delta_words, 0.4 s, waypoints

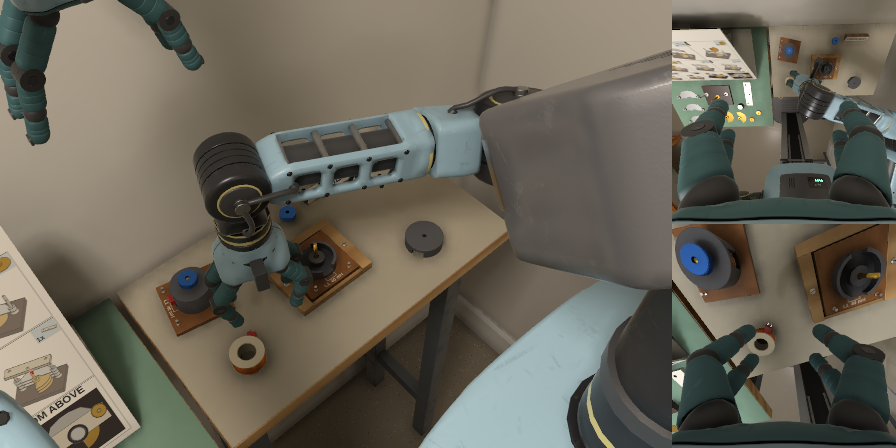R -118 681 431, 1 100 1, 94 -1 35, 58, tips 19 -37 131, 19 38 131, -19 38 131, -19 -38 131. L -194 319 407, 0 100 0, 78 0 62, 112, tips 19 66 131, 19 -66 131, -19 -66 131, -19 66 131. Base. Camera 765, -3 78 62, 100 4 0

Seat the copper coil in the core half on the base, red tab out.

R left 26 down 31 near 43 cw 9 close 1t500500500i500500500m500500500r500500500 L right 0 B500500500
